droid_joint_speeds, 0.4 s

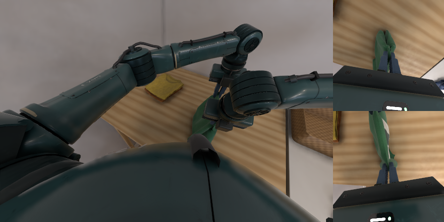R joints 97 34 -94 137 75 -92 108, 342 -96 945, 33 -3 -94, -9 -100 0, 7. L joints 85 -9 -77 60 78 -99 63, 486 -107 943, 0 -1 -100, -7 -100 1, 7. Torso joints 356. Base. Head 14 53. Camera 102 18 1276, 59 15 -79, 25 -97 0

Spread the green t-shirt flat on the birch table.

[-0.03, 0.08, -0.04, 0.05, -0.07, 0.02, -0.02, 0.93, -0.03, -0.06, -0.02, -0.07, -0.03, 0.04, -0.01, 0.94, 0.000, 0.000, 0.000, 0.000, 0.00, 0.00]
